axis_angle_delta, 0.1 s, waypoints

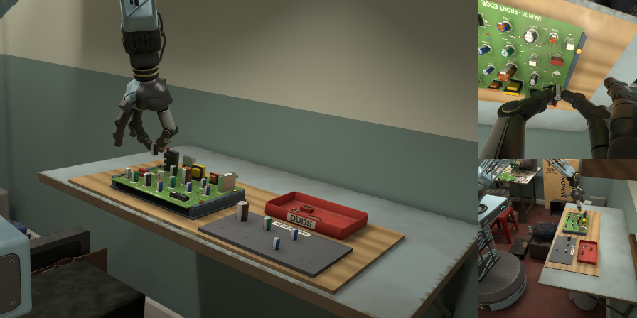R 730 443 919, 25 11 -96, -28 96 4, 12, tips 0 -19 175, 30 94 176, 0 17 178, -30 94 176. Base. Camera -1 -534 1213, 71 66 -26, 69 -72 8

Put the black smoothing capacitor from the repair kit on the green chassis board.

position: 0.0 0.0 -2.1; rotation: 0.70 0.57 -0.44 0.4; gripper: 0.0; thumb: 0.0 1.0 -0.4; index: 0.0 0.0 0.0; middle: 0.0 -1.7 -0.7; ring: 0.0 0.0 0.0
base: 0.1 0.0 0.0
